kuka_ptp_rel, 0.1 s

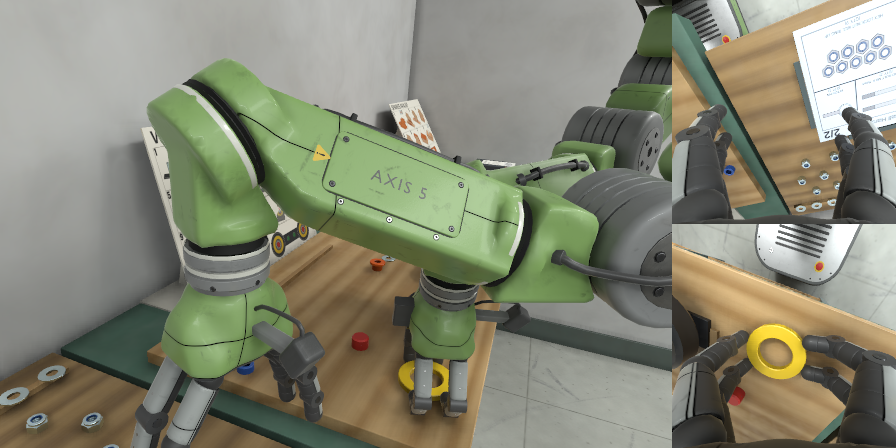R joints -62 -7 60 37 32 -122 -7, 310 135 21, 8 -22 -97, -33 92 -23, 57, tips 19 -47 148, 18 26 130, -18 26 130, -18 -47 147. L joints 26 -17 56 71 55 -141 -81, 429 365 91, 0 0 -100, 35 94 0, 126, tips 19 73 147, 18 -73 147, -18 -72 147, -18 73 147. Torso joints 737. Base. Camera 246 611 387, 36 -87 -33, -92 -39 4

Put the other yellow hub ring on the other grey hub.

R: GRIP(41.7)
R: SET_ring({ring_x 0.0, ring_y 1.0, ring_z 0.0})
L: GRIP(107.9)
L: SET_thumb({thumb_x 0.8, thumb_y -1.5, thumb_z 0.2})
L: SET_index({index_x 0.0, index_y 1.3, index_z 0.2})
L: SET_middle({middle_x 0.0, middle_y 1.5, middle_z 0.2})
L: SET_ring({ring_x 0.0, ring_y -1.3, ring_z 0.2})
